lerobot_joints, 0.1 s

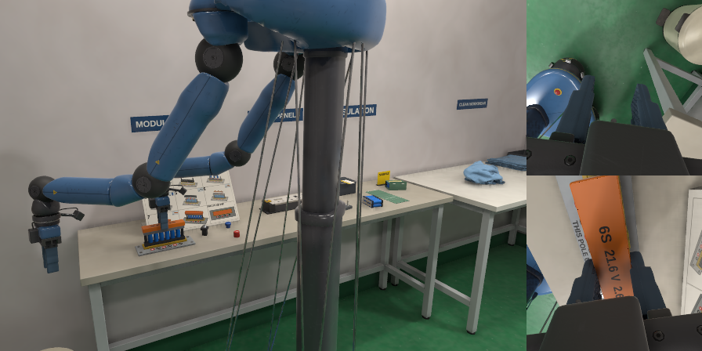R joints -20 25 58 0 -84 -35, 547 -49 91, 0 -1 -100, 81 -58 1, 33. L joints 20 27 64 -7 -91 46, 547 415 134, -5 10 -99, 92 -39 -9, 40. Torso joints 831. Base. Camera -446 994 645, 45 -86 -25, -89 -46 -1
{"right_j1.pos": -19.6, "right_j2.pos": 25.4, "right_j3.pos": 58.3, "right_j4.pos": -0.3, "right_j5.pos": -83.9, "right_j6.pos": -34.7, "right_grip.pos": 35, "left_j1.pos": 20.0, "left_j2.pos": 26.8, "left_j3.pos": 63.5, "left_j4.pos": -6.7, "left_j5.pos": -91.3, "left_j6.pos": 46.4, "left_grip.pos": 43, "t1.pos": 831.3, "forward.pos": 0.0, "left.pos": 0.0, "turn_left.pos": 0.0}

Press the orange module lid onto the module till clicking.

{"right_j1.pos": -19.4, "right_j2.pos": 25.8, "right_j3.pos": 55.4, "right_j4.pos": -0.2, "right_j5.pos": -81.6, "right_j6.pos": -34.9, "right_grip.pos": 25, "left_j1.pos": 19.9, "left_j2.pos": 27.7, "left_j3.pos": 62.1, "left_j4.pos": -6.8, "left_j5.pos": -91.0, "left_j6.pos": 46.6, "left_grip.pos": 43, "t1.pos": 829.6, "forward.pos": 0.3, "left.pos": 0.0, "turn_left.pos": 0.0}
